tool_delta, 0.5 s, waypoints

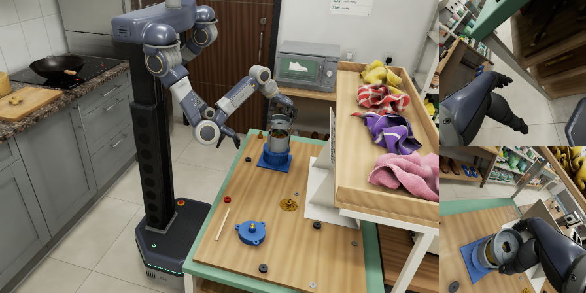R 266 622 1217, 1 100 -3, 96 0 27, 86, tips 15 -2 125, 24 99 126, 6 99 125, -10 42 56, -22 42 51. L 63 986 1573, 0 100 0, -100 0 1, 96, tips 15 12 123, 21 -106 124, 4 -106 125, -13 -107 122, -28 -104 102. Base. Camera 1655, 1 53 85, 100 -2 0

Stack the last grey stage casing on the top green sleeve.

R501501541500500500485t501513501i499492501m500494500r500501500l500500500 L500500500
